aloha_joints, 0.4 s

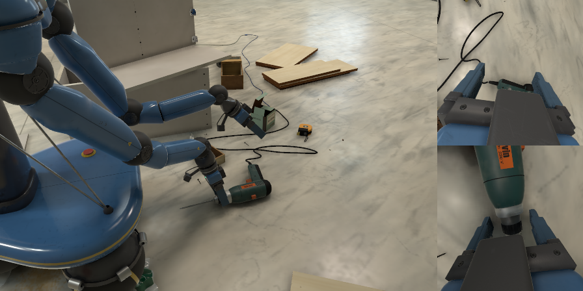R joints -40 31 36 -22 -66 44, 518 54 34, 26 -23 -94, 6 -97 25, 72. L joints 0 20 79 5 -58 5, 707 202 214, 66 -7 -75, 5 -99 14, 94. Torso joints 29. Camera 292 -892 921, 19 81 -56, 97 -25 -4
[0.005, 0.355, 1.381, 0.088, -1.015, 0.084, 1.00, -0.700, 0.542, 0.631, -0.384, -1.146, 0.761, 0.77, 0.029]

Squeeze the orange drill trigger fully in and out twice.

[0.004, 0.356, 1.380, 0.087, -1.015, 0.084, 1.00, -0.681, 0.473, 0.846, -0.362, -1.247, 0.672, 0.80, 0.029]
